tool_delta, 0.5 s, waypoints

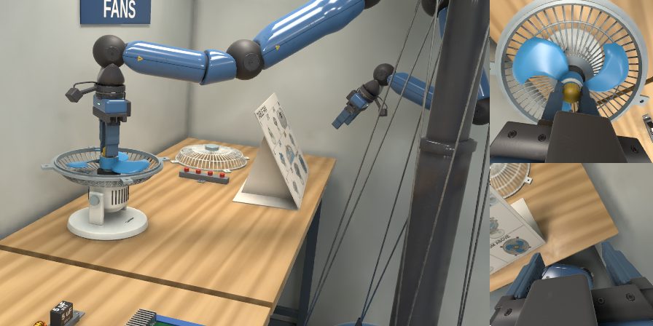R 374 350 1870, -48 83 29, 51 0 86, 94. L -291 334 1213, 0 100 0, 54 0 -84, 27. Base. Camera 1376, 2 27 96, 100 -8 0

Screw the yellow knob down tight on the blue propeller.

R500500500500499501500 L501499500500500500515 B500500500
